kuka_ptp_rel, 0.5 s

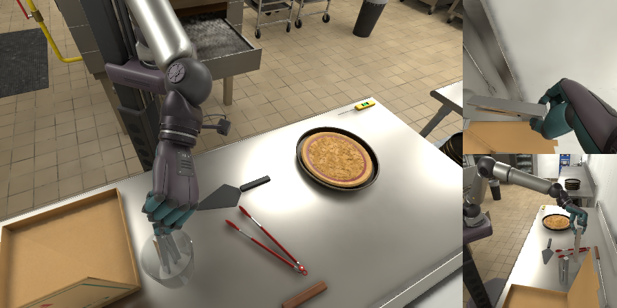R joints 60 40 18 69 111 -38 -161, 429 -602 372, -41 -54 -73, 76 -65 5, 9, tips 16 29 124, 16 61 125, 7 45 63, -10 43 56, -22 42 51. Torso joints 841. Camera 594 -727 772, -19 60 -78, 94 34 3

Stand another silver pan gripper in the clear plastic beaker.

PTP_REL {A1 -2.96, A2 4.15, A3 -5.36, A4 4.21, A5 -9.25, A6 5.01, A7 13.49}
GRIP(0.0)
